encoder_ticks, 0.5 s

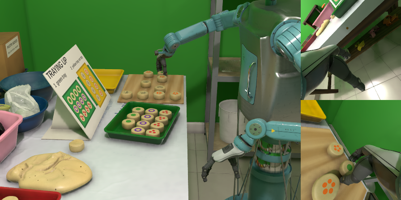R joints 30 77 -41 98 36 -77 101, 430 -575 817, 0 0 -100, 28 -96 0, 68, tips 15 5 124, 22 88 125, 5 89 125. L joints -31 28 -14 129 -9 -52 36, 275 240 695, 0 0 -100, -100 0 0, 96, tips 15 12 123, 21 -106 124, 4 -106 125. Torso joints 276. Base. Camera 560 1309 1449, -3 -92 -39, -100 4 -1
2392,2920,1577,3159,2459,1169,3197,68,15,5,124,22,88,125,5,89,125,1700,2367,1892,3521,1947,1457,2455,96,15,12,123,21,-106,124,4,-106,125,276,0,0,2048

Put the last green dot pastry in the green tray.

2389,2913,1571,3150,2451,1179,3201,61,15,11,124,21,83,125,5,83,125,1700,2368,1893,3521,1947,1457,2455,96,15,12,123,21,-106,124,4,-106,125,276,0,0,2048
